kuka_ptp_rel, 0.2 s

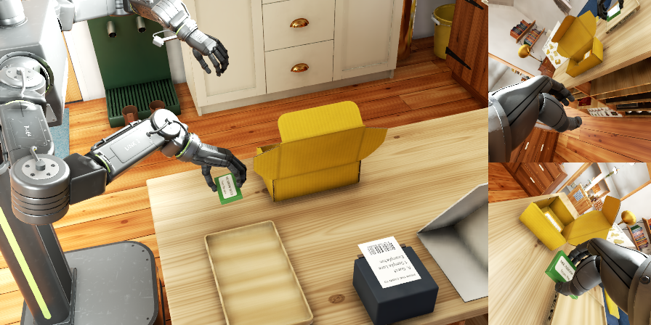R joints 72 83 -87 132 31 -62 62, 467 -330 97, 16 -19 -97, 99 2 16, 45, tips 13 11 105, 18 69 105, 4 69 105, -10 65 102, -23 65 92. L joints 68 51 -69 122 55 -56 20, 506 85 155, 26 -5 -96, -62 76 -21, 31, tips 12 -17 104, 18 -60 105, 3 -61 105, -11 -61 102, -23 -62 92. Torso joints 671. Base. Camera 380 -1275 896, 11 78 -62, 98 -19 -7

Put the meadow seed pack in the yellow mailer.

R: PTP_REL {A1 3.70, A2 -8.13, A3 -2.82, A4 -0.23, A5 -0.48, A6 -6.51, A7 4.08}
R: GRIP(30.0)
L: GRIP(30.1)
